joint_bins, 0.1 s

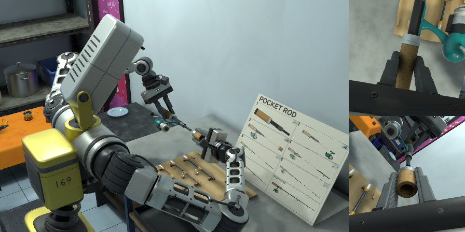R joints 56 40 -66 95 -32 40 -151, 458 16 167, 2 100 -3, 38 2 93, 26. L joints 116 62 -110 109 109 -63 129, 459 208 174, 24 -39 -89, -96 2 -26, 25. Torso joints 343. Base. Camera -353 -1099 936, 48 75 -45, 83 -55 -3

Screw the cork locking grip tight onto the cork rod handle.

127 127 129 127 128 128 126 0 128 128 128 128 128 128 128 1 128 128 128 128
